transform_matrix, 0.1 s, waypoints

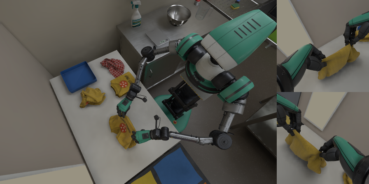R 646 -90 966, 32 24 -92, 89 25 37, 0, tips 14 41 125, 23 53 126, 3 53 127, -13 47 122, -27 49 109. L 646 53 962, 25 -41 -88, -90 23 -37, 1, tips 13 -36 125, 22 -52 126, 1 -51 127, -12 -47 122, -28 -49 109. Base. Camera 743 164 1916, -28 -34 -90, -83 55 5
right matrix: -0.315 0.894 0.319 0.646 0.940 0.247 0.235 -0.090 0.131 0.374 -0.918 0.966; gripper: 0.000; thumb: 0.014 0.041 0.125; index: 0.023 0.053 0.126; middle: 0.003 0.053 0.127; ring: -0.013 0.047 0.122; little: -0.027 0.049 0.109
left matrix: -0.350 -0.902 0.254 0.646 -0.883 0.226 -0.412 0.053 0.313 -0.368 -0.875 0.962; gripper: 0.001; thumb: 0.013 -0.036 0.125; index: 0.022 -0.052 0.126; middle: 0.001 -0.051 0.127; ring: -0.012 -0.047 0.122; little: -0.028 -0.049 0.109
base: 0.000 0.000 0.000

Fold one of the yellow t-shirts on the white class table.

right matrix: -0.306 0.909 0.281 0.615 0.943 0.249 0.221 -0.090 0.131 0.333 -0.934 0.939; thumb: 0.019 0.076 0.107; index: 0.019 0.034 0.118; middle: 0.005 0.040 0.120; ring: -0.012 0.048 0.122
left matrix: -0.349 -0.904 0.246 0.615 -0.882 0.229 -0.411 0.052 0.315 -0.361 -0.878 0.934; gripper: 0.000; thumb: 0.019 -0.072 0.107; index: 0.019 -0.033 0.117; middle: 0.005 -0.038 0.121
base: -0.001 0.000 0.000
